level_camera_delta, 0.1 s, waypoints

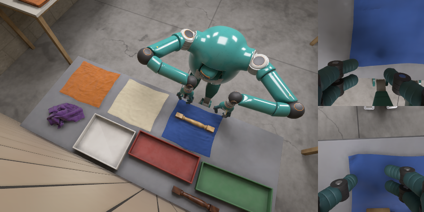R 205 1056 534, 0 100 0, 92 0 -40, 35, tips 0 -27 146, 12 25 147, -12 26 147. L 452 1061 435, 0 100 0, -91 0 41, 33, tips 0 26 146, 12 -25 147, -12 -25 147. Base. Camera 1116, 2 91 42, 100 -2 0

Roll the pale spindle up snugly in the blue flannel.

R500506500500500500499t500499500i500500500 L500504498501500501501t500500500i500500500m500500500 B500500500
